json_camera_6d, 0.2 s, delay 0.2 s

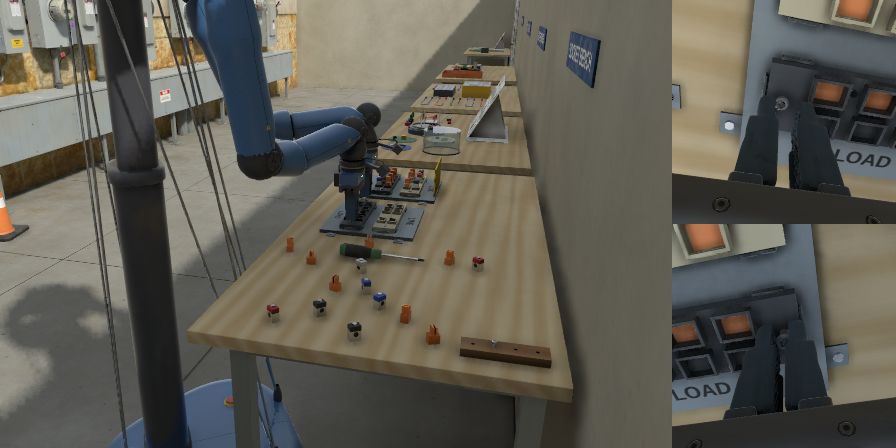R 42 -25 1565, 0 94 35, -26 33 -91, 9. L 88 -95 1732, -1 94 35, -26 33 -91, 15. Base. Camera 564, 0 -94 -34
{"right": {"position": [0.042, -0.025, 1.565], "rotation": [0.966, 0.092, -0.241, -0.258, 0.333, -0.907], "gripper": 0.009}, "left": {"position": [0.088, -0.095, 1.732], "rotation": [0.966, 0.097, -0.241, -0.260, 0.332, -0.907], "gripper": 0.015}, "base": [0.000, 0.000, 0.000]}

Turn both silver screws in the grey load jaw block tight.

{"right": {"position": [0.042, -0.015, 1.569], "rotation": [0.966, 0.092, -0.241, -0.258, 0.333, -0.907], "gripper": 0.000}, "left": {"position": [0.088, -0.095, 1.732], "rotation": [0.966, 0.097, -0.241, -0.260, 0.332, -0.907], "gripper": 0.015}, "base": [0.000, 0.000, 0.000]}
